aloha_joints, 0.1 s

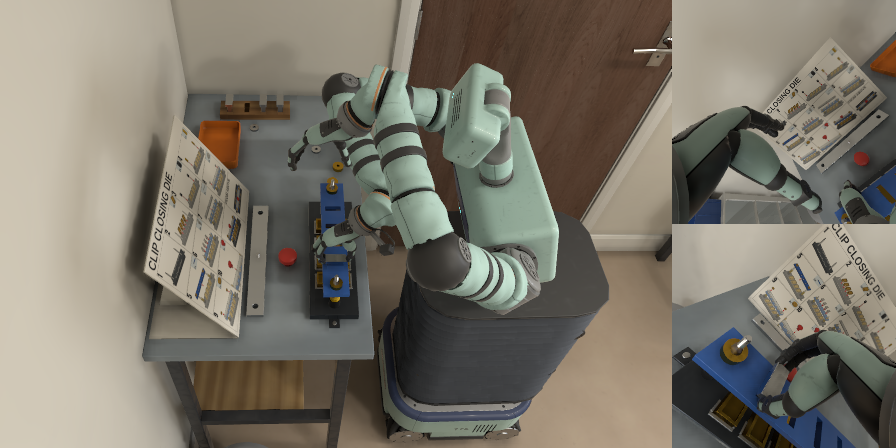R joints 123 27 -79 114 111 -118 154, 428 79 118, 0 -2 -100, 100 -2 0, 41, tips 13 10 104, 20 63 105, 5 63 105. L joints 151 57 -79 97 142 -118 113, 465 54 391, 0 0 -100, -100 0 0, 81, tips 13 10 103, 18 -89 104, 3 -90 105. Torso joints 129. Base. Camera 511 822 1195, -7 -61 -79, -100 4 5
[2.639, 1.002, -1.379, 1.697, 2.478, -2.057, 1.973, 1.00, 0.013, 0.010, 0.103, 0.018, -0.089, 0.104, 0.003, -0.090, 0.105, 2.149, 0.466, -1.387, 1.985, 1.934, -2.054, 2.682, 0.50, 0.013, 0.010, 0.104, 0.020, 0.063, 0.105, 0.005, 0.063, 0.105, 0.129, 0.000, 0.000, 0.000]

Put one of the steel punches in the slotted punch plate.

[2.640, 1.002, -1.379, 1.698, 2.478, -2.057, 1.973, 1.00, 0.013, 0.010, 0.103, 0.018, -0.089, 0.104, 0.003, -0.090, 0.105, 2.135, 0.460, -1.399, 1.990, 1.912, -2.047, 2.688, 0.32, 0.014, 0.031, 0.101, 0.019, 0.052, 0.103, 0.005, 0.053, 0.102, 0.129, 0.000, 0.000, 0.000]
